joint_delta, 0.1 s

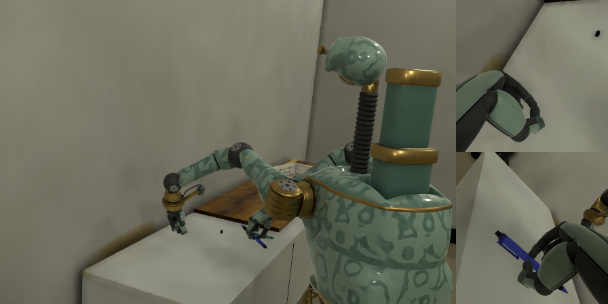R joints 111 -3 46 88 15 -15 -99, 358 122 52, 11 18 -98, -17 97 16, 1, tips 15 28 91, 16 46 91, 5 38 53. L joints 108 2 -53 79 -90 62 117, 444 323 44, -21 -34 -92, -94 -18 28, 0, tips 15 -32 91, 16 -44 92, 5 -37 55. Torso joints 257. Camera -885 699 588, 92 -35 -19, -34 -94 8

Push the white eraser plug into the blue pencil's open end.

R481526540568514622501499t501506498i501494497m500500500 L527464487586466525551500t500495497i502505496m500500499
